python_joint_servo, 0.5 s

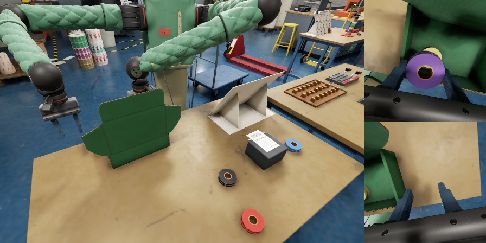R joints 102 64 -111 104 89 -68 15, 784 -420 159, 16 7 -98, 42 -91 0, 50. L joints 104 10 -114 104 94 -68 116, 663 -156 134, 6 4 -100, 43 -90 -1, 67. Torso joints 680. Base. Camera 1326 -66 611, -78 9 -62, 10 99 1
right.servo_j([1.776, 1.113, -1.941, 1.820, 1.559, -1.195, 0.266])
right.gripper.move(0.050)
left.servo_j([1.808, 0.171, -1.983, 1.812, 1.648, -1.194, 2.031])
left.gripper.move(0.067)
torso.move(0.680)
base.move(0.000, 0.000, 0.000)

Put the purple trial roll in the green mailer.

right.servo_j([1.778, 1.112, -1.941, 1.822, 1.558, -1.197, 0.270])
left.servo_j([1.749, -0.019, -1.953, 1.535, 1.691, -1.217, 1.952])
left.gripper.move(0.057)
